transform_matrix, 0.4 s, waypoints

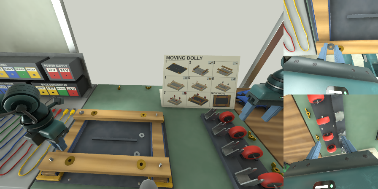R 421 -379 166, 0 0 -100, 1 100 0, 67. L 325 302 89, 1 0 -100, -25 -97 0, 22. Base. Camera 116 4 476, 80 4 -60, 5 -100 0
right matrix: -1.000 0.015 0.003 0.421 0.015 1.000 0.001 -0.379 -0.003 0.001 -1.000 0.166; gripper: 0.067
left matrix: 0.967 -0.255 0.006 0.325 -0.255 -0.967 -0.001 0.302 0.006 -0.001 -1.000 0.089; gripper: 0.022
base: 0.000 0.000 0.000

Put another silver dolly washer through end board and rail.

right matrix: -1.000 0.015 0.003 0.421 0.015 1.000 0.000 -0.379 -0.003 0.000 -1.000 0.166
left matrix: 0.965 -0.263 -0.002 0.285 -0.263 -0.965 -0.002 0.331 -0.002 0.002 -1.000 0.084; gripper: 0.000
